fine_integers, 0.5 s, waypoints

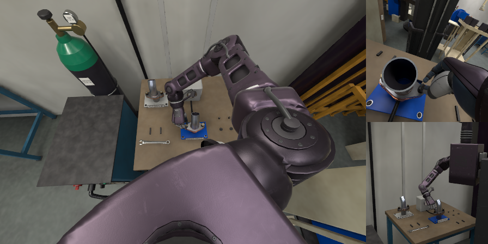R 320 -190 100, -22 -26 -94, -76 65 0, 0, tips 14 32 103, 13 52 105, 5 37 63, -8 34 55, -18 33 50. Base. Head -32 66. Camera 100 -33 736, 35 -22 -91, -53 -85 0
31998,-18956,10043,11710,-25600,2119,0,1449,3220,10276,1329,5186,10538,534,3657,6277,-817,3365,5526,-1811,3276,5001,0,0,0,-5600,11505

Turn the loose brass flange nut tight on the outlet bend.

33172,-19027,9633,11550,-25666,2102,629,1251,2578,10461,1322,5227,10546,533,3651,6280,-818,3365,5533,-1794,3278,5012,-1,0,2,-5581,11498
